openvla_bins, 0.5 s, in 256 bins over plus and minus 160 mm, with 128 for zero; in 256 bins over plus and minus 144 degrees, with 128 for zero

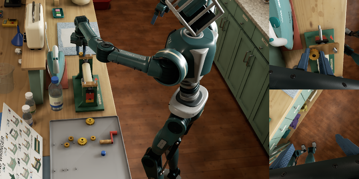R 139 -437 2203, -32 63 71, 50 -52 69, 110. L -309 -209 2073, -10 76 65, 98 19 -7, 25. Base. Camera 2286, 9 -75 -65

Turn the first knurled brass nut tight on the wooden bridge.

128 128 128 128 128 128 255 128 128 128 122 171 164 34 128 128 128
